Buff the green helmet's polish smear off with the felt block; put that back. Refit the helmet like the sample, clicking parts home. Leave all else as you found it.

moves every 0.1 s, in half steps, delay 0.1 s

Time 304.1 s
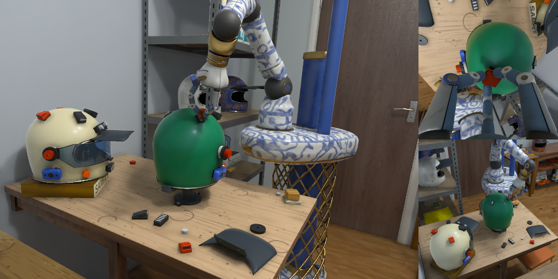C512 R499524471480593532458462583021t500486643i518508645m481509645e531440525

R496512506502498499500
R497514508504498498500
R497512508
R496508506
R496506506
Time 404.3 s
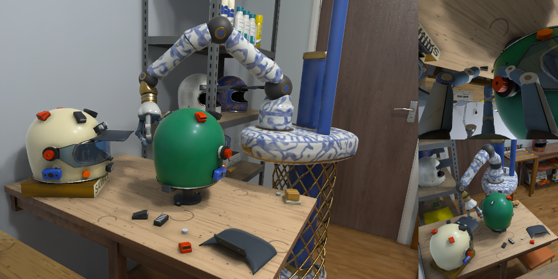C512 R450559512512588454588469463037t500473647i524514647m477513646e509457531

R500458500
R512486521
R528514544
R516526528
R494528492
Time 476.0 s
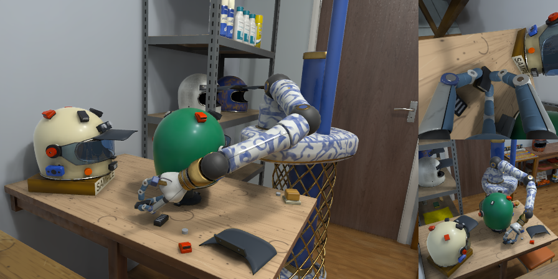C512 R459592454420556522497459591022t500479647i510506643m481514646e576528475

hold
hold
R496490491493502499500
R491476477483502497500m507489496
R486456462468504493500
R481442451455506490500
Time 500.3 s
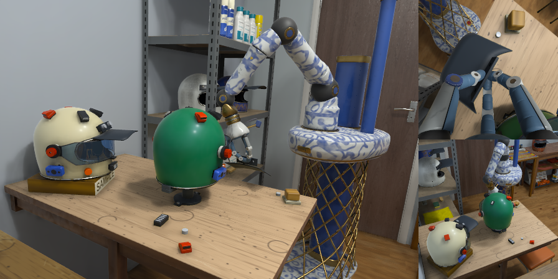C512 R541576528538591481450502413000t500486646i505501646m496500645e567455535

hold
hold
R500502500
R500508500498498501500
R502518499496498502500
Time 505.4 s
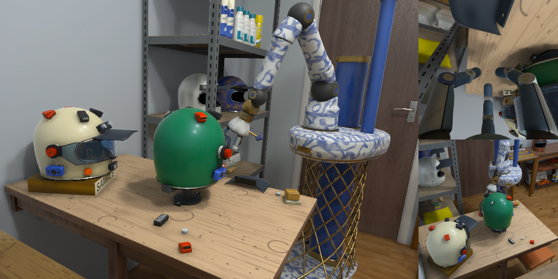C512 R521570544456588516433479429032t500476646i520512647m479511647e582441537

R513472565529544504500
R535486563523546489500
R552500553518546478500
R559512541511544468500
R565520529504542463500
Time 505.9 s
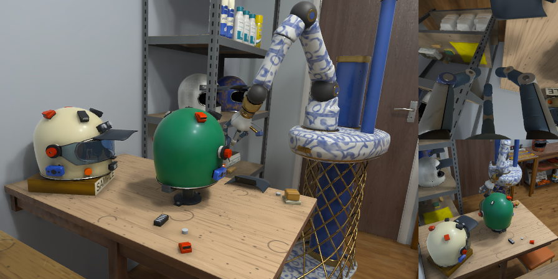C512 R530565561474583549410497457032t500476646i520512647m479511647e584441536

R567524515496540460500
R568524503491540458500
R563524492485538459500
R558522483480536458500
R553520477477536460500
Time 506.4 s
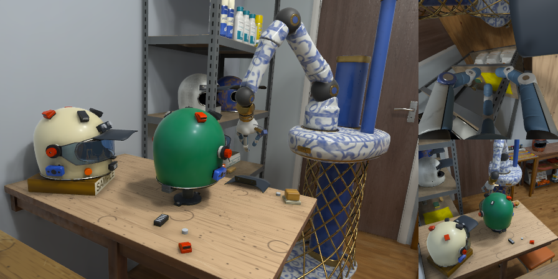C512 R549571562523587545405531489032t500476646i521512647m479511647e573444546

R547518473473536462500
R540514468469536464500
R534512464467536467500
R525508464466536470500
R517506465467536472500
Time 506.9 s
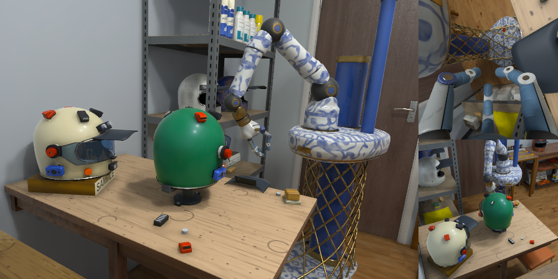C512 R562574553560580510420560505032t500476646i521512647m479511647e562452559

R507506477476524483500
R500504491488512494500
R499502498497504499500
hold
R497502499
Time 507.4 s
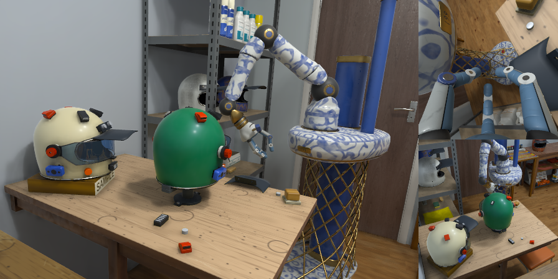C512 R564574549568572491428569508032t500476646i521512647m479511647e557457568

R498496487496500502500
R501490473491500504500
R497482448483504506500
R494472423475510508500
R487468417471522509500e515482531
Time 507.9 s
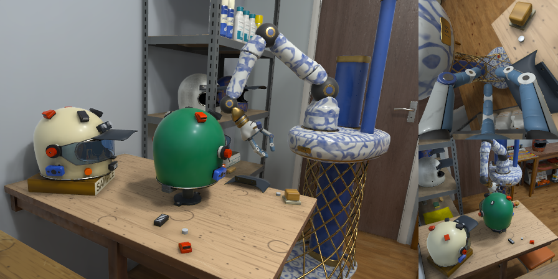C512 R564571540566574483426567503032t500476646i521512647m479511647e558455568

R478470422469532508500
R463478445473544504500
R453488467478550500500
R446498494482554495500
R443506516485556492500
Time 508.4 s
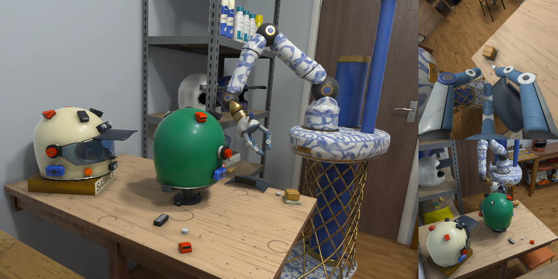C512 R555565524550568447426565514032t500476646i521512647m479511647e560453578

R440514533488556488500
R444520545490556487500
R447528556490556485500
R453532564492554484500
R458538571491554482500
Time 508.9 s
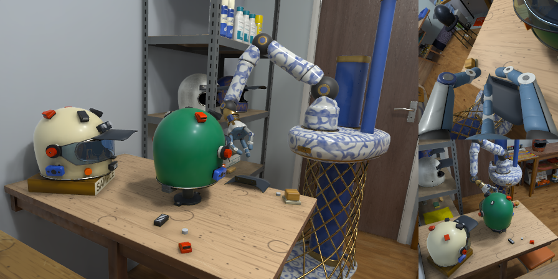C512 R539570535523557421449576540032t500476646i521512647m479511647e559461596

R466542578491552482500
R476546585489552481500
R486550586489552481500
R497558588486550480500
R507560585486548480500
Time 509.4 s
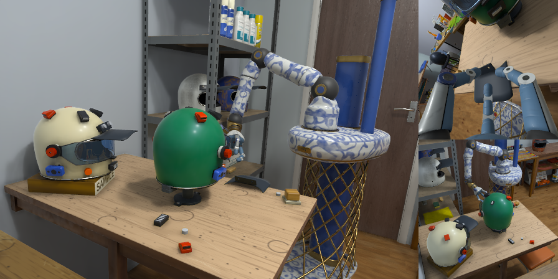C512 R531582556492547412485587548032t500476646i521512647m479511647e562474616

R523566582483548479500
R538568575480548481500e557586582
R553568557476544487500e573598583
R568564536472540491500e578604571
R579548502467532500500
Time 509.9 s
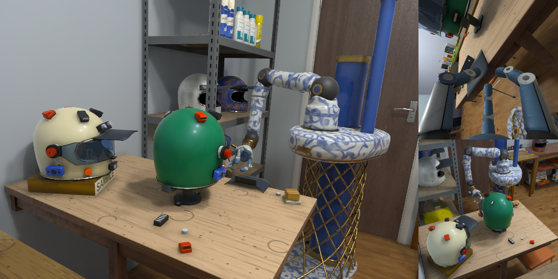C512 R539600576461533414517594528032t500476646i521512647m479511647e575496637

R581528470466520512500
R572500446467508524500
R558476437473500531500
R537470447482498526500
R521476466487496519500
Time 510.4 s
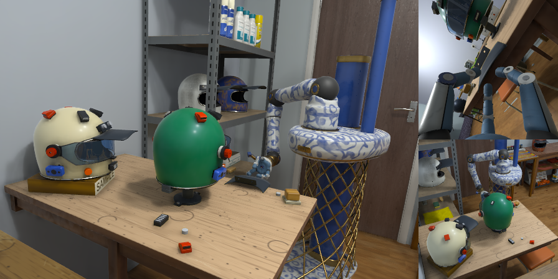C512 R557601566448500414502600499032t500476646i521512647m479511647e593523646

R510488484
R504496494
hold
hold
hold
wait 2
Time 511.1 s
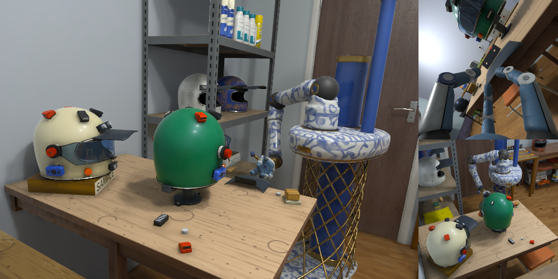C512 R559598562450494414496600495032t500476646i521512647m479511647e594526645

R498500501
hold
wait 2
R496508497501498502500
R492516493501496502500
R484526481500492500500
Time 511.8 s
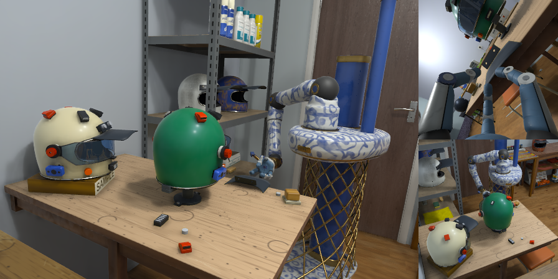C512 R559599562450494413496600495032t500476646i521512647m479511647e594527645

R479528470500492500500
R475520461502494499500
R474508459
R477500462
R484498470500500500500
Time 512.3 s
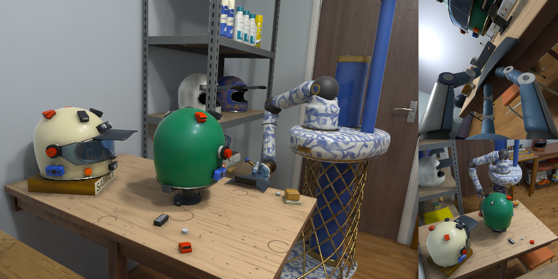C512 R553604554455494411496600495032t500476646i521512647m479511647e588533640

R489498481
R493498490
hold
hold
hold
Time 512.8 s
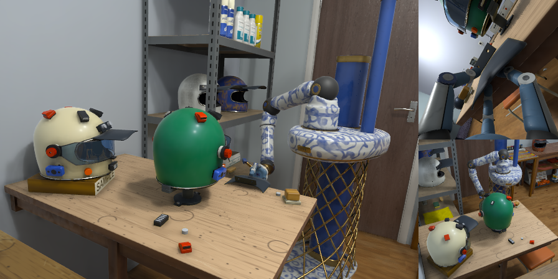C512 R551604550455494411496600495031t500476646i520512647m479511647e586534639

Rt500504500i496498500m505498500
hold
Rt500504500i496497500m505497500
Rt500504500i496497500m505497500
Rt500504500i496497500m505497500
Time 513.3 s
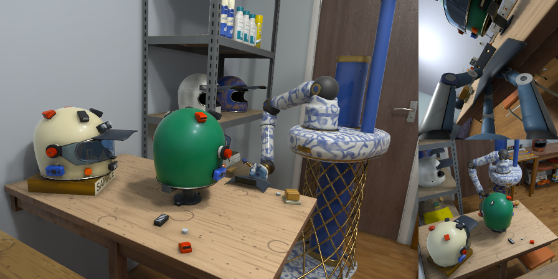C512 R551604550455494411496600495023t500480646i517510647m484510647e586534639

Rt500504501i495498500m505497500
Rt500504501i495498500m505497500
Rt500505500i495498500m505497500
Rt500506500i495497500m505497500
Rt500506499i495497499m506497499
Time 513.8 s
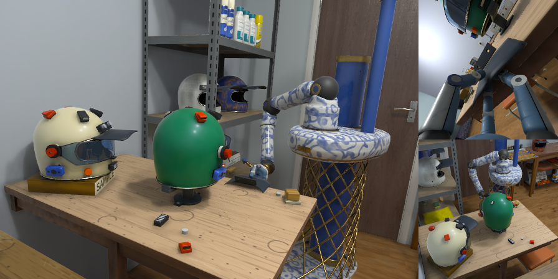C512 R551604550455494411496600495009t500486647i511507647m490506647e586534639

Rt500501500i495497500m505497499
Rt500503499i498498499m503497498
Rt500512493i486491490m515490489
Rt500523486i475485479m526484478
Rt500528481i469481471m532481470
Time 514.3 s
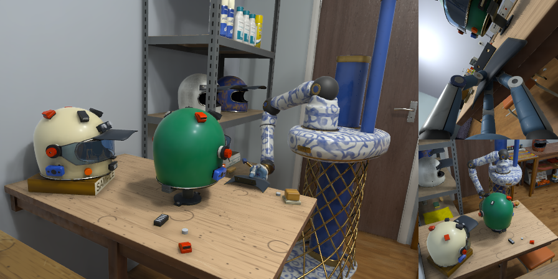C512 R551604550455494411496600495000t500490647i506504646m494504647e586534639

Ri470482472
Ri473482474
hold
hold
R500494500
R497486499
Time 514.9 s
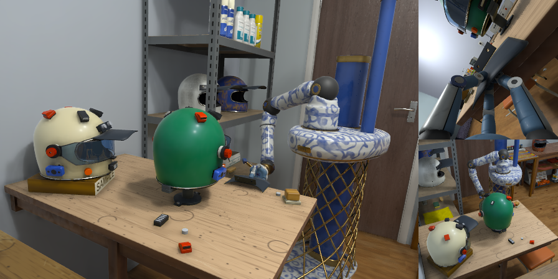C512 R551604550455494411496600495000t500491646i503504645m497504646e586534639

R484474503496500502500
R467462505491502504500
R444456507483504506500
R423450510477504507500
R418442515470504507500
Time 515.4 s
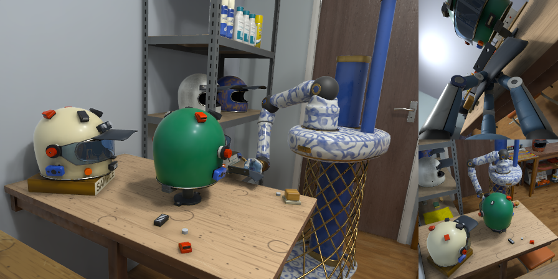C512 R541594551454485412493599487000t500491646i503504645m497504646e584531639

R424434516469506508500
R439422516471508509500
R456410514477506507500
R476400509487506502500e511448523
R489394505499504498500e520420533
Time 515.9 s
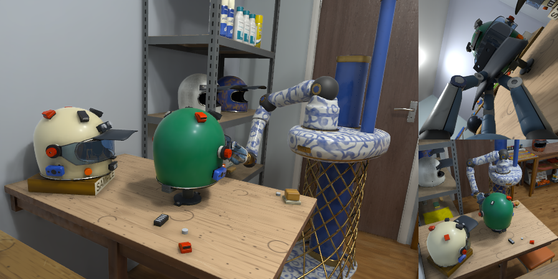C512 R525573555453462420486592465000t500491646i503504645m497504646e580529637

R493392494514502496500e512386525
R488394484526500494500e506358513
R475406470533498491500e499350494
R466420465535498490500
R468444471527498492500
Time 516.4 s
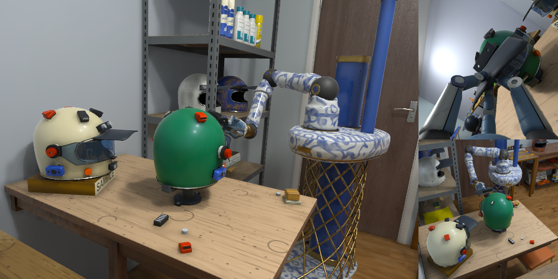C512 R520547550450482415492598484000t500491646i503504645m497504646e583497642

R477468480517500494500
R489486490
hold
R500500500500500500500
hold
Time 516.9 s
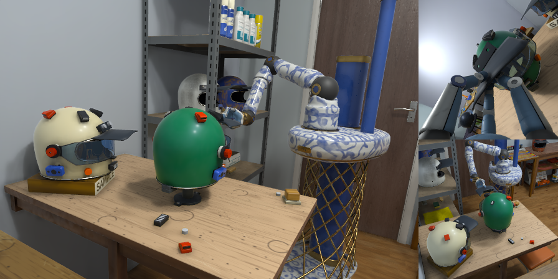C512 R516541547450493414495600495000t500491646i503504645m497504646e582481637

hold
R498502496
R496504491502500499500
R492508484504498498500
R491512480504498498500
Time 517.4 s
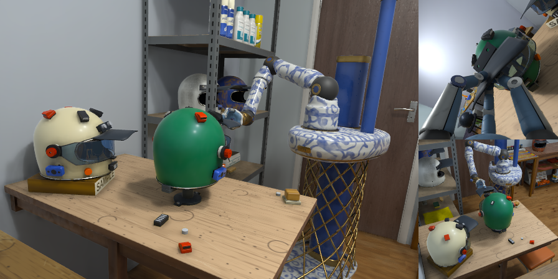C512 R516542545450494414496600496000t500491646i503504645m497504646e581481637

R491512480
R491510482
R492508484
R493506490
R495504494
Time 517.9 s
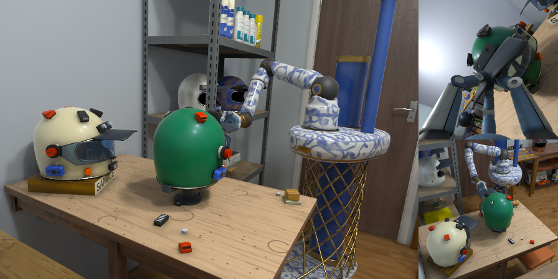C512 R513545540451496413497600497000t500491646i503504645m497504646e577484635

hold
hold
R500500500
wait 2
R499500498
R498502496
R497502495
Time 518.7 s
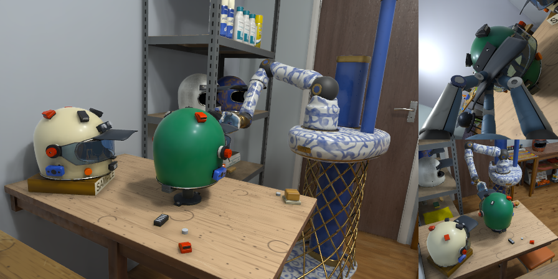C512 R513545540450496413497600497000t500491646i503504645m497504646e576485634

R497502493
R497502495
R497502493
hold
R497502495
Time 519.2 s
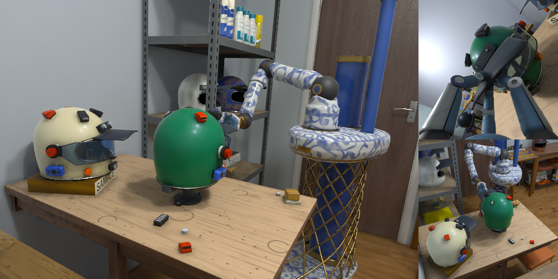C512 R512546539450496413496600497000t500491646i503504644m497504645e575486634

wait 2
Rt500525483i474483475m529482473
Rt500516489i483488485m519487483
Rt500498497i503499497m498499496
R498500496t500485501i517508502m483508501
Rt500484501i519510503m481510502
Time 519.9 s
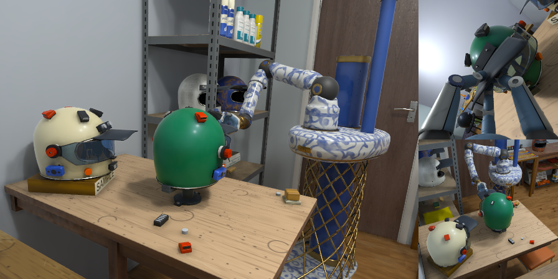C512 R512546539451495413496600497000t500488645i504504643m496504643e575486634

Rt500485502i517509504m483509503
Rt500494500i508504501m492504501
Rt500499500
R502500504
R505500506t500501500
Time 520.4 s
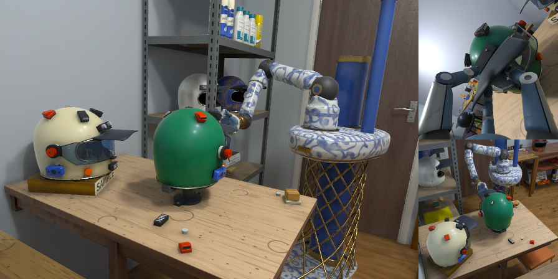C512 R512546539451496413497600497037t500473646i523513646m477513646e575486634

R509500514
R512500521
R516502530
R518502533
R519500531
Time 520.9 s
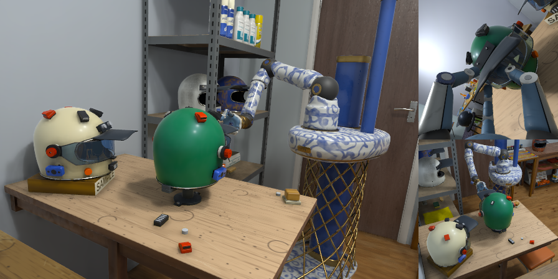C512 R515546544450496413497600497037t500474646i523513646m477513646e578485636

R516500524
R509500514
hold
hold
R500500500
hold
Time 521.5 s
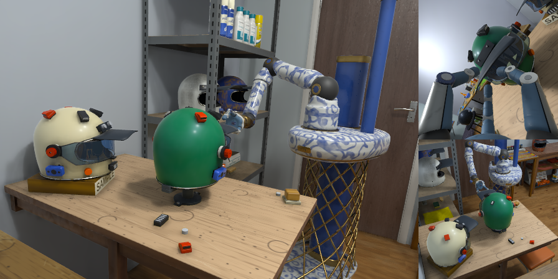C512 R518546549451496413497600497037t500474646i523513646m477513646e581483637

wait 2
R506496508507500497500t500505500i497498500m504498500
R516494519515500495500e525452497
R532488531529498491500i497498500m504498500e541410483
R544480541542496487500t500502499i498499499m503499499
R546476536551492487500t500508497i490495496m510494496
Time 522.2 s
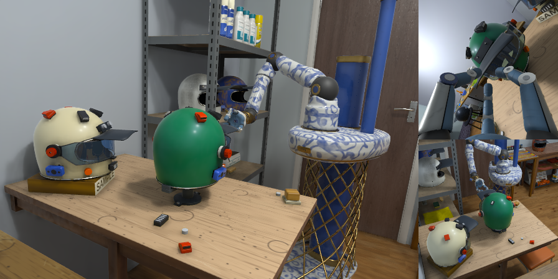C512 R521545552451508413501600508029t500478646i520511646m481511646e586473636

R545476525552488488500t500501500i499500500m501500500
R539476512552484488500t500504499i495497498m505497498
R535476499551478491500t500496502i503502502m496502502
R532480487548472495500
R529484477547468496500m496502502
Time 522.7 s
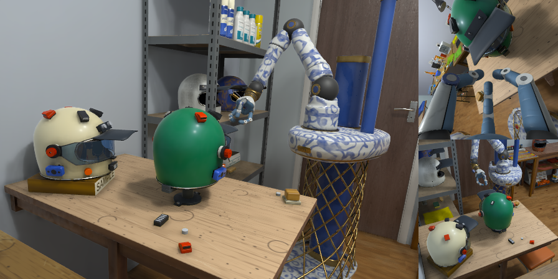C512 R533540558464552423506584554018t500482645i515509644m486508645e597438610

R529488468543464497500
R528492460540462501500i501500501
R525500455537458503500
R525506450534454506500
R524512449530454508500
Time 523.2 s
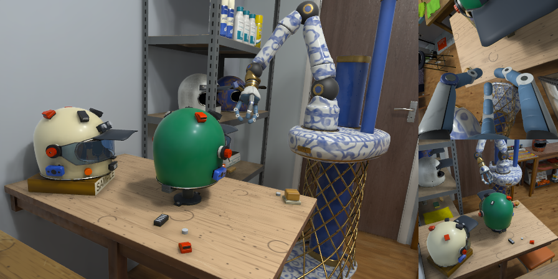C512 R542539549487580441484557580026t500479647i518511647m482510647e602427586

R525518446528454509500
R527528445527452509500
R529536444525450510500
R531542443521450512500
R531550445519450513500
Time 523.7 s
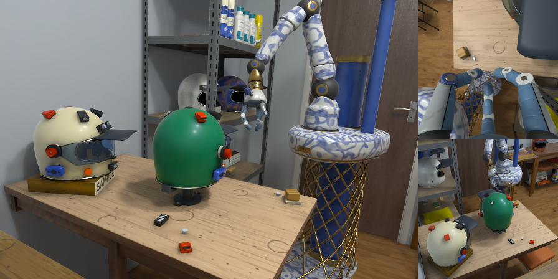C512 R549546535501592461444532576026t500479647i518510647m482510647e599427577

R533560449519450513500
R537568452519448511500
R539574452519448511500
R543582455519450513500
R545588461519452511500
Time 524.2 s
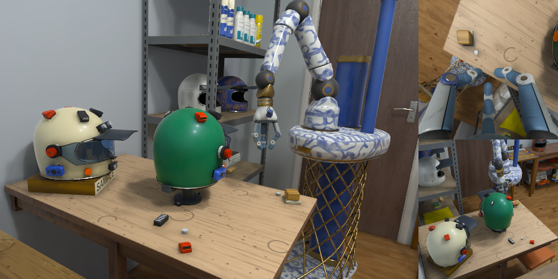C512 R558563522504598480412513546026t500479647i518510647m482510647e585432566

R545590465518452509500
R542590471515456508500
R539584475515462508500
R530564484510472506500
R518538491506482504500
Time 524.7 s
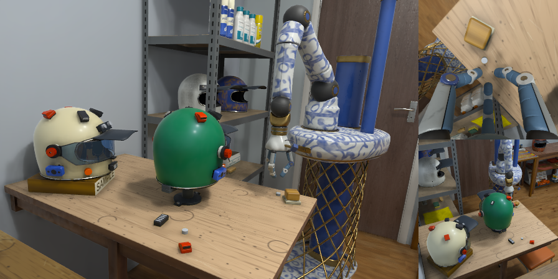C512 R570587514501600496400502508026t500479647i518510647m482510647e579446533

R508516498
R504504498501498502500
hold
hold
hold
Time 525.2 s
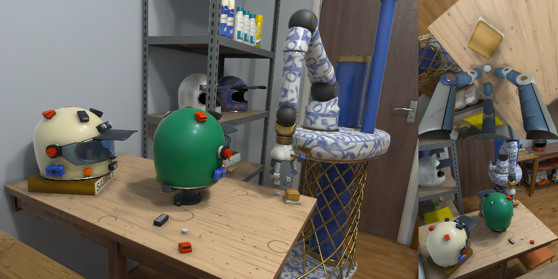C512 R572592512500600499400500499026t500479647i518510647m482510647e581450525

R500510500
R501520502
R499534503
R499542503
R500540500
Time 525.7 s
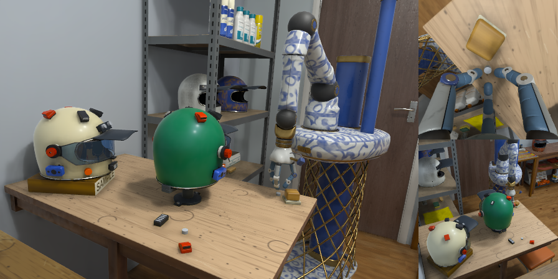C512 R572596513500600499400500500026t500479647i518510647m482510647e579453522

R500528500
R500516500
R500508500
hold
hold
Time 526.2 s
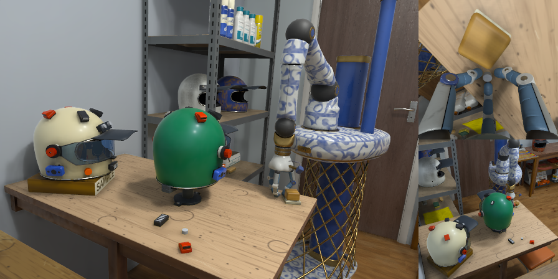C512 R572603512499600499400499500026t500479647i518510647m482510646e577459517

R500502500t500505500i495497500m505498500
R502500499t500510500i491495500m509495500
Rt500504499i495497498m505497498
R501500502t500507497i490494495m510494495
R501500502t500509495i488493493m512493493
Ri489494494m511494494
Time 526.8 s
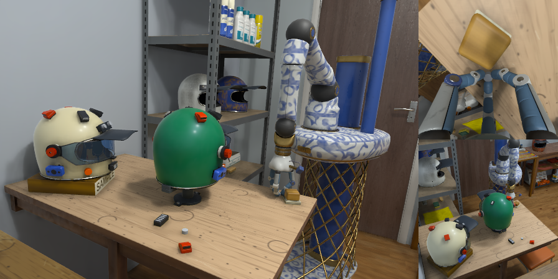C512 R572603513500600499400500500013t500485646i513507646m488507646e578459517

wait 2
R500496500
R500488500
R500470500
R500454500
R501454502
